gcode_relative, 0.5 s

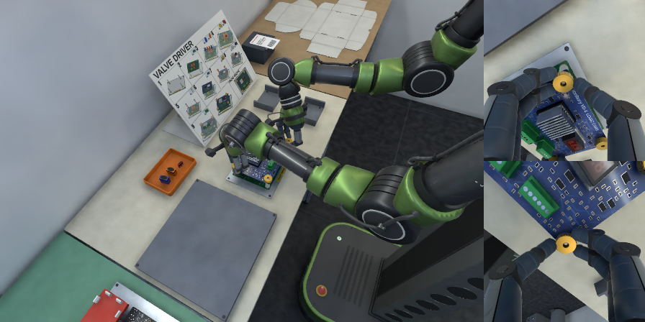R 453 -74 49, 0 0 -100, 81 -59 0, 18, tips 0 -18 146, 12 17 147, -12 17 147. L 565 84 49, 0 0 -100, 83 -56 0, 19, tips 0 19 146, 12 -17 147, -12 -17 147. Base. Camera 283 507 766, 30 -50 -81, -88 -46 -5

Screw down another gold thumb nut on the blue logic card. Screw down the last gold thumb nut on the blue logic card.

T1 G91 G1 X1.1 Y0.3 Z-0.1 A0.0 B-0.2 C-38.8 S0.9
T1 M100 (thumb) 0.0 5.8 -2.9
T1 M100 (index) 0.0 -3.4 -1.3
T1 M100 (middle) 0.0 -5.4 -1.8
T2 G91 G1 X-1.2 Y-0.6 Z-0.6 A0.0 B0.2 C-39.0 S0.9
T2 M100 (thumb) 0.0 -10.5 -4.1
T2 M100 (index) 0.0 7.2 -2.6
T2 M100 (middle) 0.0 6.8 -2.7
